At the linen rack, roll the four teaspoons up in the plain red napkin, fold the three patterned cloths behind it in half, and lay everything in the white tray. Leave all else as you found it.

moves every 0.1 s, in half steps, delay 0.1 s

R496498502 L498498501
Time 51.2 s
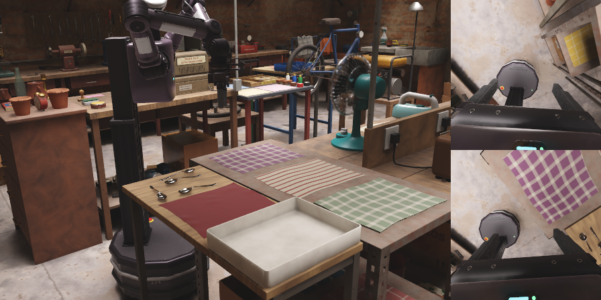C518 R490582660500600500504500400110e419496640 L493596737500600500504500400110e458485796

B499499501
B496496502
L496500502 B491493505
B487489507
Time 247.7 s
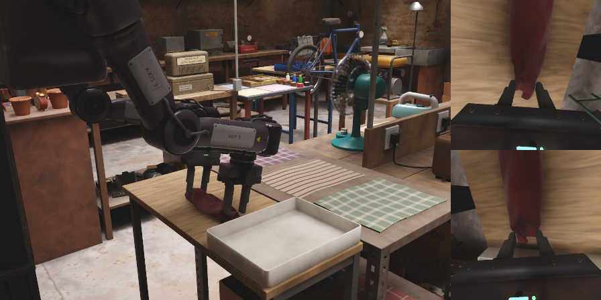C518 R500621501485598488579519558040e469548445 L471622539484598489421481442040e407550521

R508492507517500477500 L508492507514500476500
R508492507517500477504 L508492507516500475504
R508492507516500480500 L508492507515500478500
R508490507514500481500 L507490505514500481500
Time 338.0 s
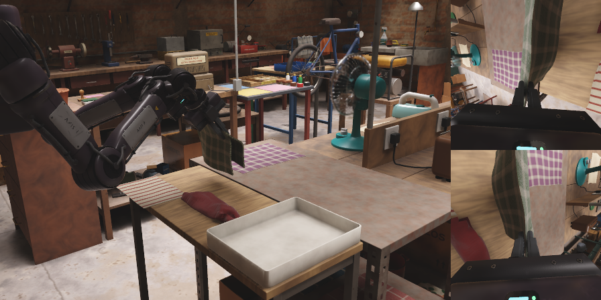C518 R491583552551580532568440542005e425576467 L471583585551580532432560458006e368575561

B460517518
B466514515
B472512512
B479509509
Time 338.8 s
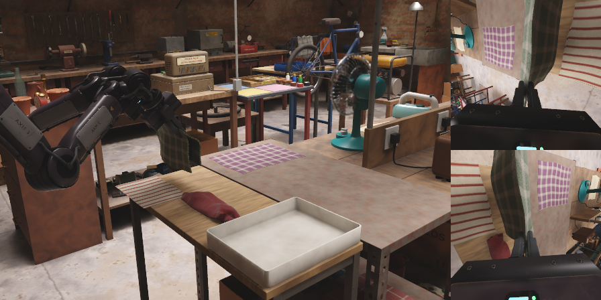C518 R463583558549580535565440546005e399576469 L440583590549580535436561453006e335575558

hold
hold
hold
hold
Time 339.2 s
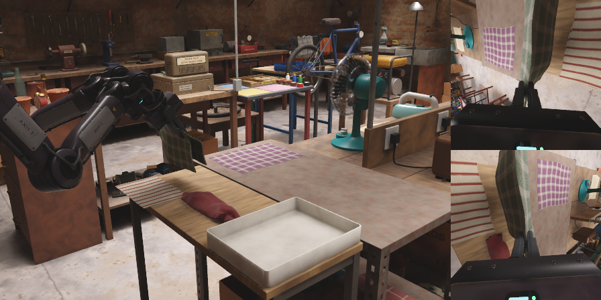C518 R464583557549580535565440546005e400576468 L441583589549580535435560453006e336575558

hold
hold
hold
R497498499500500500500
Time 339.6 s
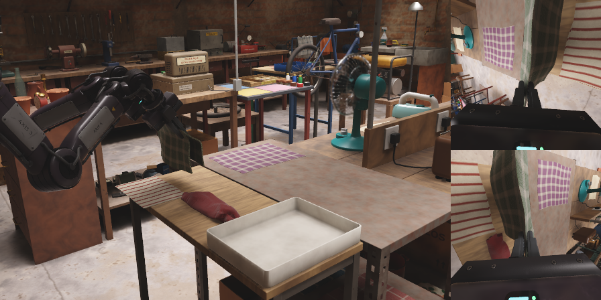C518 R463583558549580535565440546005e400576468 L440583589549580535435560453006e335575558

hold
hold
hold
hold
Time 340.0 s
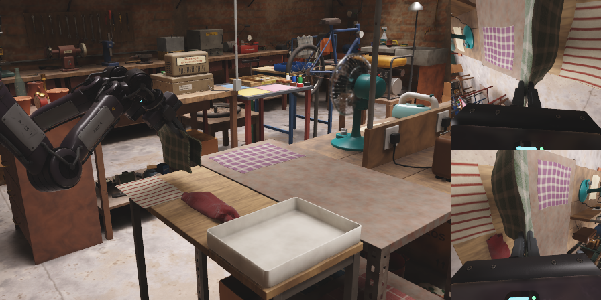C518 R463583558548580535565440546005e399576469 L440583589549580535435560453006e335575558

hold
hold
hold
hold
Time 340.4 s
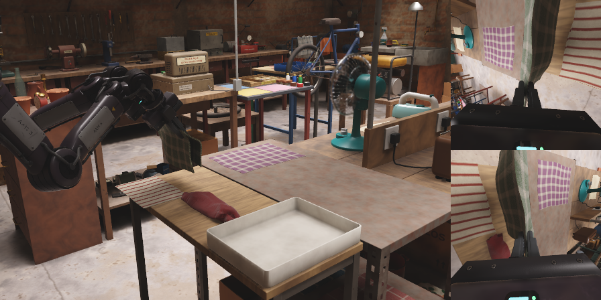C518 R463583558548580535565440546005e399576469 L440583589549580535435560453006e335575558

hold
hold
hold
hold
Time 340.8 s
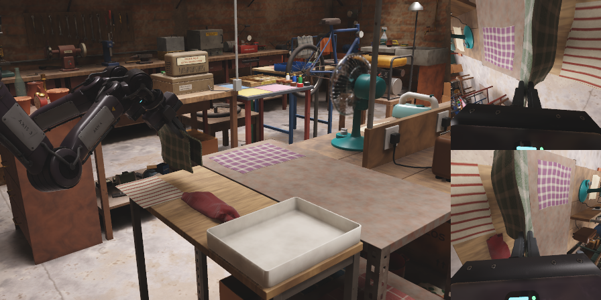C518 R463583558548580535565440546005e399576469 L440583589549580535435560453006e335575558

hold
hold
hold
hold
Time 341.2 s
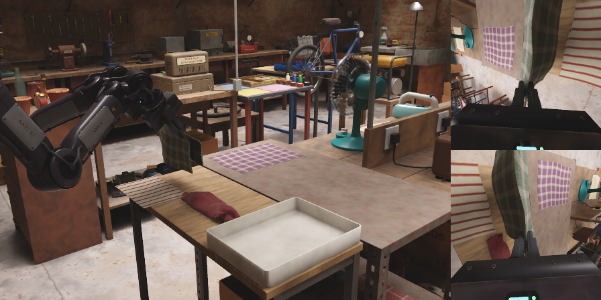C518 R463583558548580535565440546005e400576469 L440583589549580535435560453006e335575558

hold
hold
hold
hold
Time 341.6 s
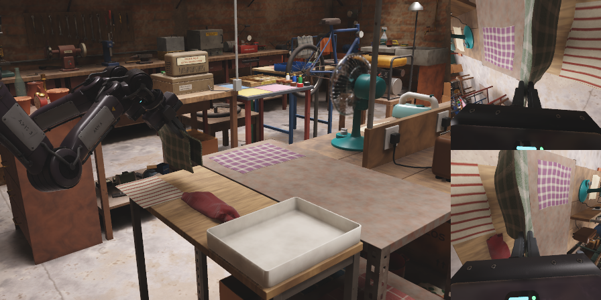C518 R463583558548580535565440546005e400576469 L440583589549580535435560453006e335575558

hold
hold
hold
hold
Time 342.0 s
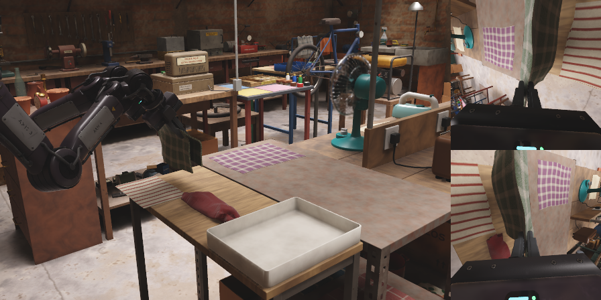C518 R463583558548580535565440546005e399576469 L440583589549580535435560453006e335575558

hold
hold
hold
hold
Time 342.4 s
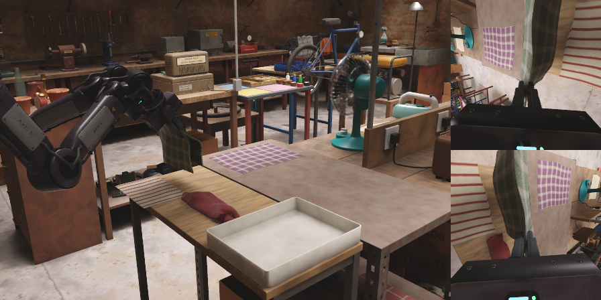C518 R463583558548580535565440546005e400576469 L440583589549580535435560453006e335575558

hold
hold
R498520496 L498520496
R499542494 L497542495
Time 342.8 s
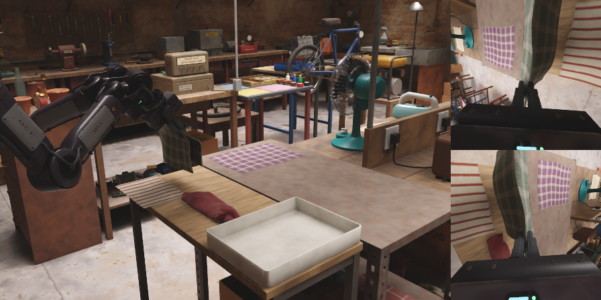C518 R463584558548580536565440546005e400576469 L440584589549580535435561453006e335575558

R499548494501498497500 L497548495
R497542495 L497544495501498497500
R497540495 L495540496
R495536496501500497500 L495536496502500499500
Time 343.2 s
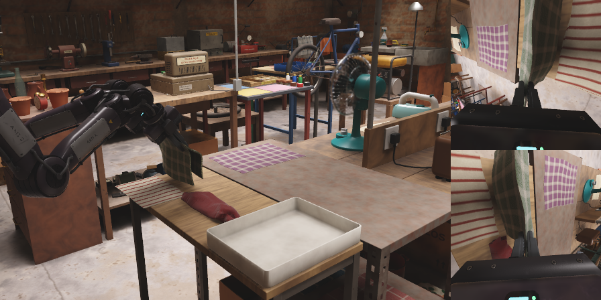C518 R463594557549580536565439546005e392579467 L440594588549579536436561453006e333578552

R492532493502500495500 L492532493504500498500
R488528491 L486528492503500496500
R484524488503498496500 L483524489503500496500
R481522486503498494500e467510486 L481522486504498495500
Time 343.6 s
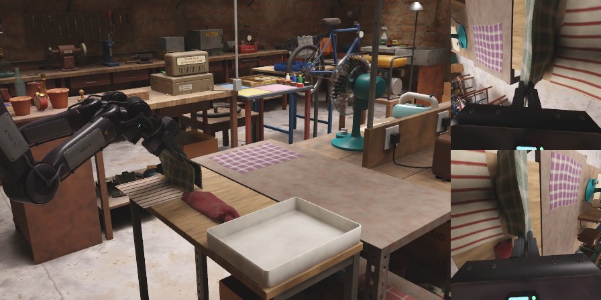C518 R462602555550578537563437546005e387581465 L438602587551578537437563454006e328581548

R480524484503500494500 L478524485503498494500e474512478
R477524483503500494500 L476526486503500494500e471512473
R474526482503500494500 L474526482503500494500
R473526480505500493500 L473526480505500493500
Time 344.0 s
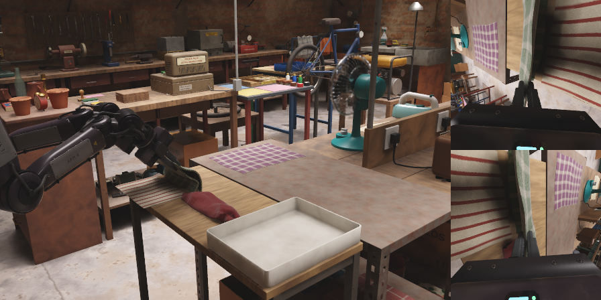C518 R457607552553575539561434544005e380584460 L434608584554575539440567456006e322583544

R472524479504500491500 L471526480506500494500
R472522479504500491500 L471524480506500494500
R472524479505500493500 L472522481505500493500
R473522480505500493500 L474520482505500493500
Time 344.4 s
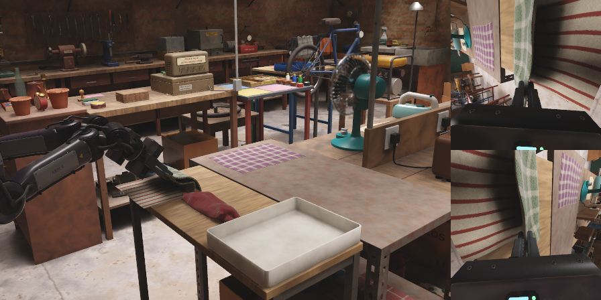C518 R451613548557571542557429542005e373585452 L428613579557570542443571459006e312585541

R474518482505500493500 L474520482505498493500
R477518483505500493500 L475518484505498493500
R479516482505500493500 L478516485505500493500
R480516484505500493500e474498478 L478516485504500495500
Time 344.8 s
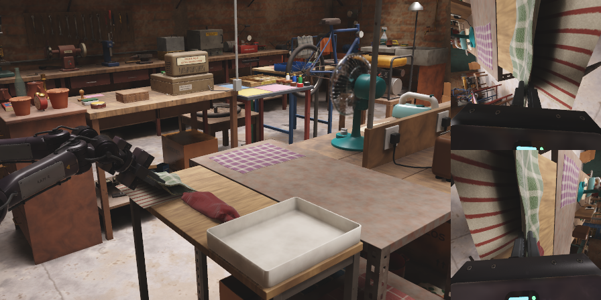C518 R446618544561566544553425539005e367586445 L423618575561566545447575461006e304586538

R480516484505500493500 L478516485504500495500
R478514485505500493500 L478514485505500493500e473498488
R478512485505500493500 L478514485505500493500
R480510484503500494500 L479512487503500494500
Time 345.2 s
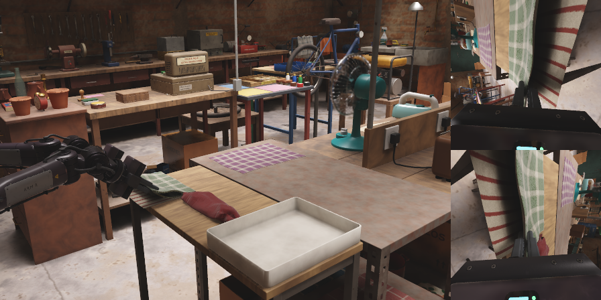C518 R441621540563562547550421537005e362585439 L418622572564561546450579464006e297586536

R481510486503500494500 L479510487504500495500
R483510486504500495500 L482508487504500495500
R491504491504500495500 L489504492
R496500497
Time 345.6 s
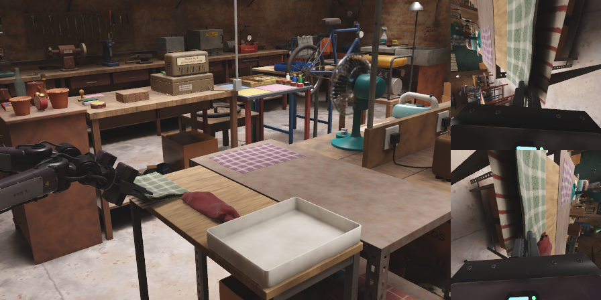C518 R437624538565558548547419534005e359584434 L414624569566558548453582466006e292585535

R499500498
hold
hold
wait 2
R504492503500502500510 L502494504502498499508
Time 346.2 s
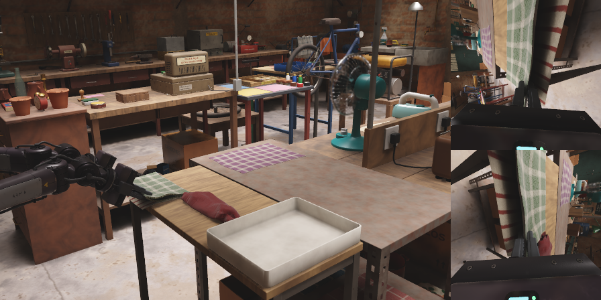C518 R437624538566557549546418534005e359584434 L414624569566558548453582466006e292585535

R507488505502502499523 L506488506503498496522
R506488503503500496500 L505488504
R500492500503500496524 L500492500502500499522
R490494494 L492494493502500499500
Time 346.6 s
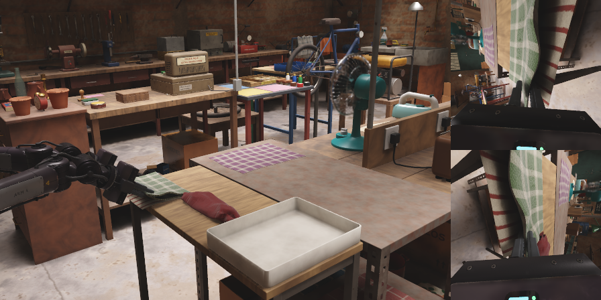C518 R439622538566557549546418533005e360584435 L415622570567556549455583466022e292585535

R482496487501500497512 L482496487503500496500
R471496480 L471498480
R462496473503500496500 L462498473501500497500
R459498470 L459498470
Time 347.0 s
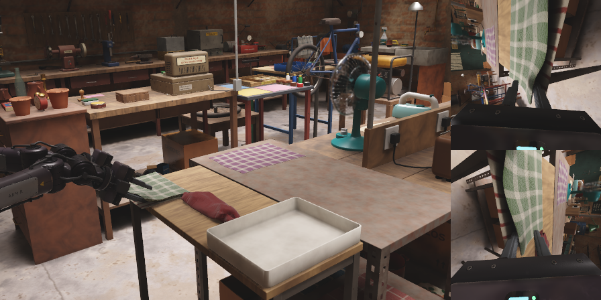C518 R435621536567555549545417533031e358584431 L412622568567555550456584468030e289584535

R461500471501500497503 L461498471502500499504
R471498480 L470498478504500498500
R481496486502500499508 L481498486502500499512
R490486494501500502500 L491486496498500501500
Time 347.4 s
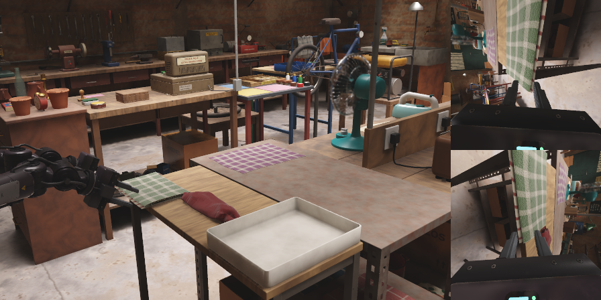C518 R427621530568554550543416532034e353581424 L404621562568553550457585469030e281582533

R497476499497500504508 L499474498497500504509
R505458504495500507500 L504460503495500507500
R507450505493500508508 L506450503493500508508
R507454505491500509500 L507452505492500511500
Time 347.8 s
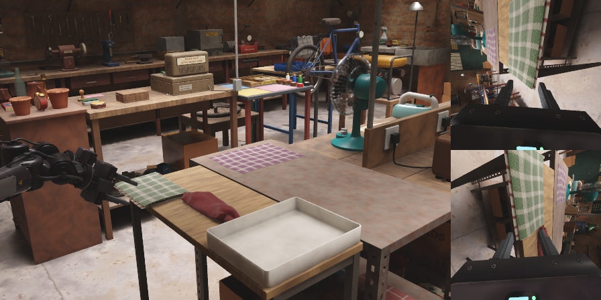C518 R427616530567556549546417533050e352581425 L403616561567556549455583467050e282582532

R508462507492500511504 L509460509492500511504
R511474508492502511500e502510545 L510474510494500510500
R509484509491502509504 L510486510494500510504
R508490510491502509500 L511490512491502509500
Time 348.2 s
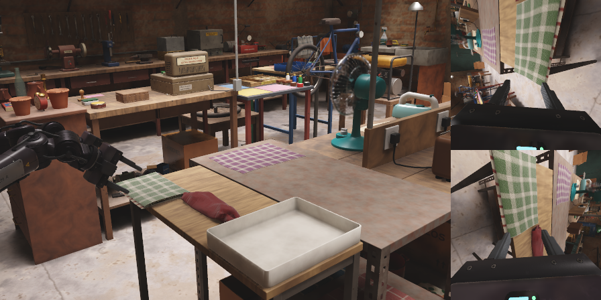C518 R429608531562564545552423538062e353583433 L406608563562564545448577463062e289584531

R509490511494504510505 L512490514491504509505
R509492513494504510500 L515490515494504510500
R508492514492504511500 L513490516494504510500
L508494510495504507500e522502520
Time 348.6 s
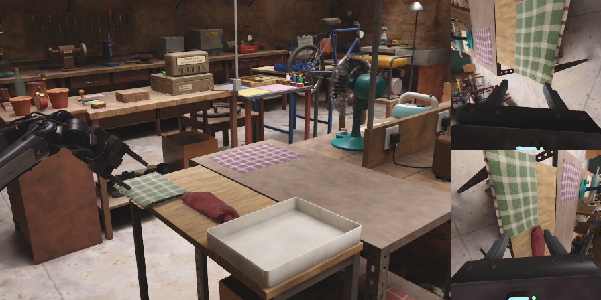C518 R431606534558571540558430541071e356585443 L409606566558571540441570460071e297585532

R499496503 Le504502532
R498498496500502500504 L496498497500500500504e495500541
R503496501497504504500 L503496505498502501500e505500534
R507494512495506507500 L513494516495504507500e524500519
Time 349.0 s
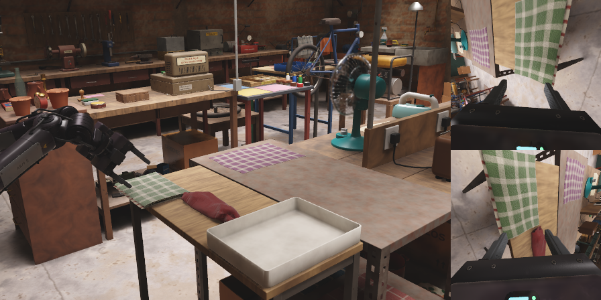C518 R432605535556574538561433541075e358585448 L410605568556574538439567459075e299586539

R506496515495504507500 L514496517495504507500e523500517
R504498507 L507498508497504504500e506498524
R499498498 Le494498531
Re519502494
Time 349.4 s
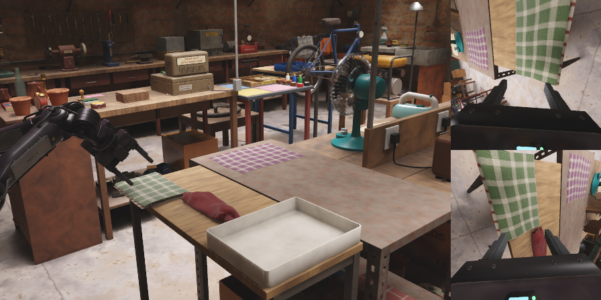C518 R433605538553577534565437542075e361585455 L412605571554577534434563459075e302586544

R496496497e553506480
Re578504471
Re586498469
Re584494470
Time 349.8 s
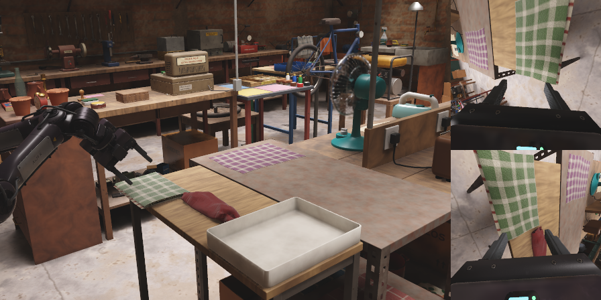C518 R433604538554577534565436541075e371586451 L412605571554577534435564459075e301585546

Re580488474
Re576484476
R497498499e568480478
Re559480479
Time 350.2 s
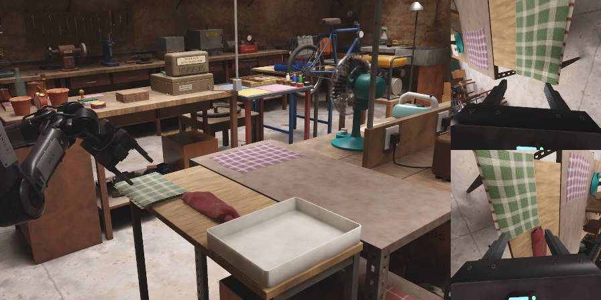C518 R433605537554577534565436541075e389583445 L412605571554577534435564459075e301585546

Re550480479
Re540482478
Re531482478
R496498500500500500504e523486480 L499498498500500500504
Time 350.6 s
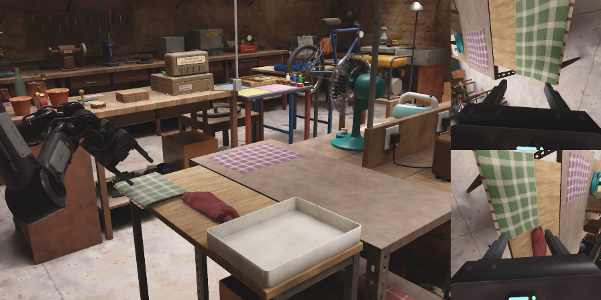C518 R433605537554577534565437541075e402578440 L412605571554577534435564459075e301585546

R498496505499502503500e516492496 L504496507499502503500
R504494516496506509508e507498521 L513494520496506509508
R508494523493510513500e501502543 L521494530493510513500
R510492526493512513512 L525494532493510513504
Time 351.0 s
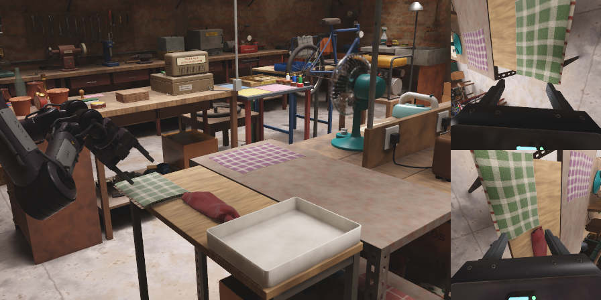C518 R434604539552579531568439541075e407575440 L414604573552579532432561460083e304585546

R508494527493512513500 L523496533493512513500
R508494527494512515505 L524494535493512513505
R509494529494512515500 L526494536492514514500
R510494531493514516504 L527494537493514516504
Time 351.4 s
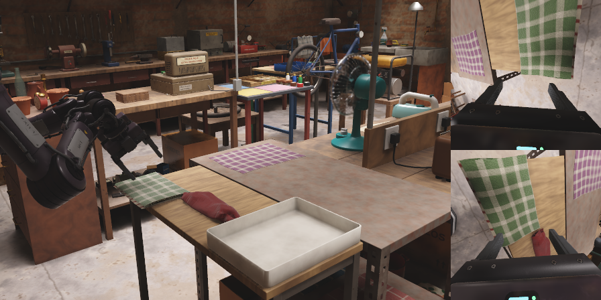C518 R437603545546586522578449537092e408575451 L420603581546586523422551463092e315585542

R511496533493514516500 L530496538494514515500
R512496534494516515504 L532496542494516515504
R510496535495516516500 L532496542495516516500
R511496537495516516500 L532496542497516515500
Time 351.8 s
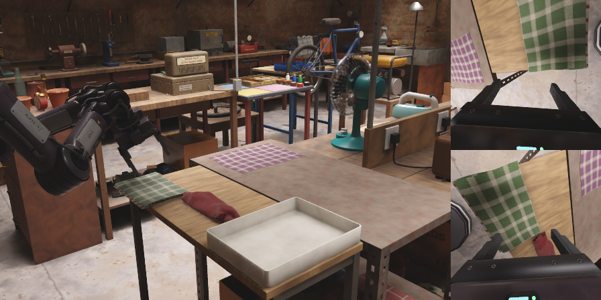C518 R439603553537592512587461530100e406573465 L427603590537592513413539470100e331580545

R508498527497512511500 L524496530497512511500
R501498511 L509496511
hold
L496496497502500499500
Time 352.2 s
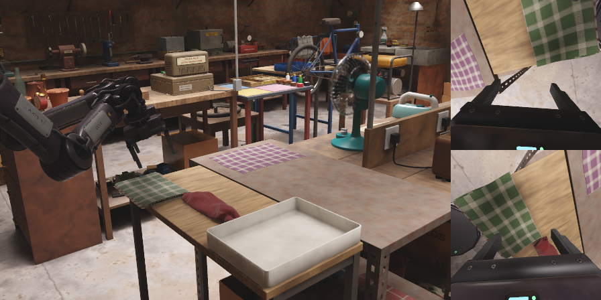C518 R442603559530595507592469523100e404571475 L432603597530595507408531477100e340575549

hold
hold
R500498500501500502500
B503497502
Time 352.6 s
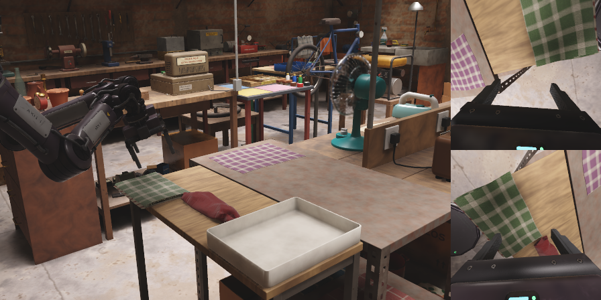C518 R441603559530595507592469523100e404571474 L432603596530595507408531477100e340575549

L498498496 B509493505
B515489508
R505502497 B520485510
B525480513
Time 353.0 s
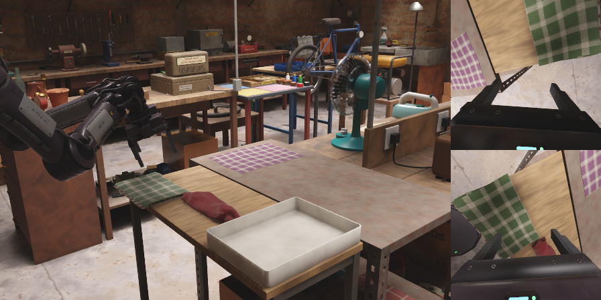C518 R444602560530595508592469525100e408571476 L434602598530595508408531476100e344575550

B529476516
B534473518
B538471520
B541469522
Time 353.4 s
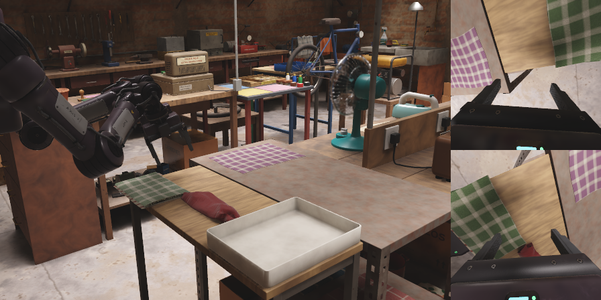C518 R457603565529595509591469529100e425571479 L445603602530595509409531471100e357575550

B544466524
B547464525
B549463525
B549462526
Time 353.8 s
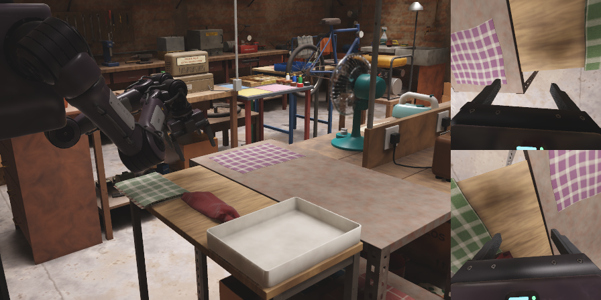C518 R475603575528595512588469535100e449571486 L461603611529595511412531465100e376575552

B550461527
B550462527
B549463526
B547464525
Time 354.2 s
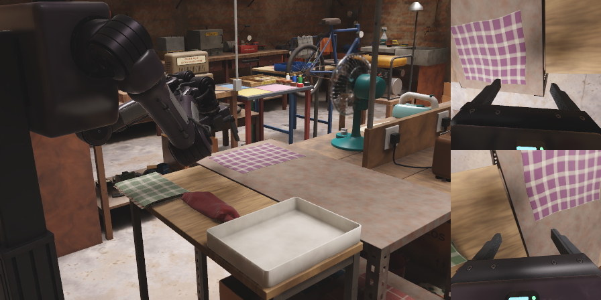C518 R495603586527595514585469543100e476571496 L478603621528595514415531458100e398575556

B546465524
B543467523
B540469521
B536472519
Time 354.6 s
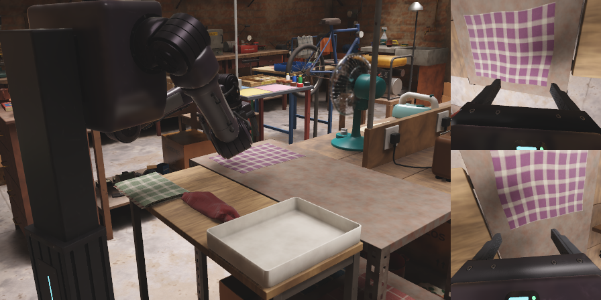C518 R513603599526595516582470549100e501571508 L493603632527595516418531451100e418575561

B532475517
B527479515
B522482512
B516486509
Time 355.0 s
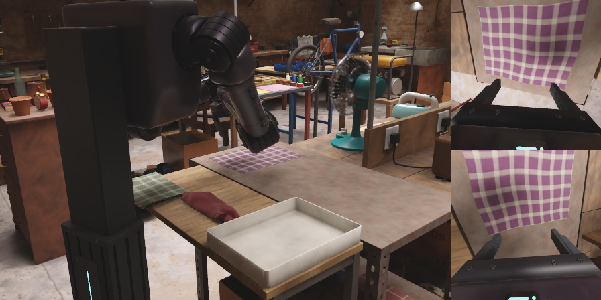C518 R525603609525595517579470553100e518571517 L503603641526595517421531447100e432575566

B511491506
B506496503
hold
hold
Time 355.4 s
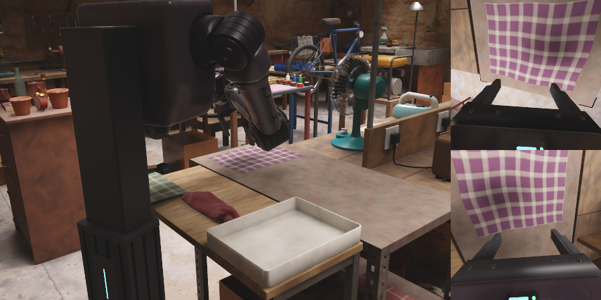C518 R529603612525595518578470555100e524571520 L507603644525595518422531445100e437575567

hold
hold
hold
hold
